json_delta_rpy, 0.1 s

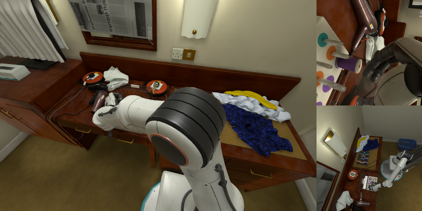R 492 500 157, 75 -33 -58, 36 93 -6, 43, tips 21 34 177, 34 99 178, 9 99 178, -14 57 94, -30 56 85. Base. Head 13 48. Camera 17 177 747, 65 15 -74, 22 -98 0

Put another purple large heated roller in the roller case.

{"arm": {"position": {"x": -2.3, "y": -30.2, "z": -3.3}, "rotation": {"roll": 1.4, "pitch": 3.7, "yaw": 1.9}}}
